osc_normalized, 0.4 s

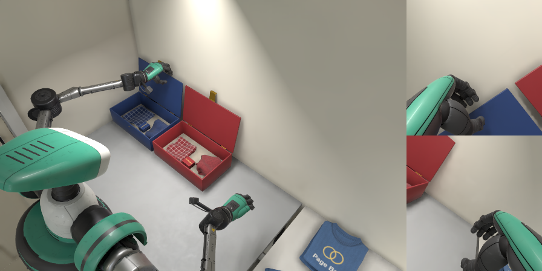R 475 -319 172, 34 0 -94, 94 0 34, 51, tips 15 14 125, 21 79 126, 4 79 125, -12 79 121, -28 81 110. L 737 331 306, 65 0 -76, -76 1 -65, 29, tips 15 -25 124, 21 -69 125, 4 -69 125, -12 -70 122, -27 -72 109. Base. Camera -43 -644 1205, 50 47 -73, 68 -73 -1

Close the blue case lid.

[0.000, 0.000, 0.000, 0.000, 0.000, 0.000, -0.05, 0.000, 0.000, 0.000, 0.000, 0.000, 0.000, 0.000, 0.000, 0.000, 0.000, 0.000, 0.000, 0.000, 0.000, 0.000, 0.040, 0.000, -0.017, -0.003, -0.044, 0.013, 0.38, 0.000, 0.000, 0.000, 0.000, 0.000, 0.000, 0.000, 0.000, 0.000, 0.000, 0.000, 0.000, 0.000, 0.000, 0.000, 0.000, 0.000, 0.000]
